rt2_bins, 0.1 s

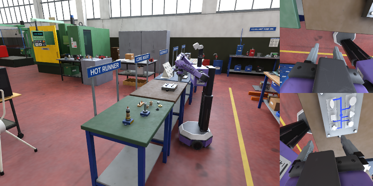R 345 -65 194, 0 0 -100, 95 -31 0, 94. L 350 333 231, 0 0 -100, -41 -91 0, 50. Base. Camera 631 2432 763, 10 -94 -32, -99 -11 0

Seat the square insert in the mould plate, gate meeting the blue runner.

1 128 128 128 128 128 128 1 128 128 128 128 128 128 118 128 128 128
